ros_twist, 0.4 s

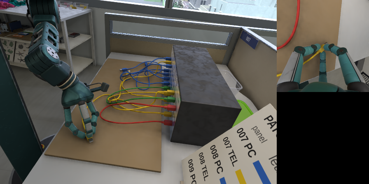R 72 -318 28, -3 -59 -80, -89 -35 29, 14, tips 0 -17 152, 10 6 153, -15 9 152. Base. Camera -40 -687 442, 52 64 -57, 80 -59 7

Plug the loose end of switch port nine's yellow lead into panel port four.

twist: {linear: {x: 0.000, y: -0.001, z: 0.000}, angular: {x: 0.00, y: 0.00, z: 0.00}}
gripper: {position: 0.000}
thumb: {thumb_x: 0.000, thumb_y: 0.013, thumb_z: -0.006}
index: {index_x: -0.011, index_y: -0.007, index_z: -0.011}
middle: {middle_x: 0.016, middle_y: -0.011, middle_z: -0.007}
cmd_vel: {linear: {x: 0.000, y: 0.000}, angular: {z: 0.000}}
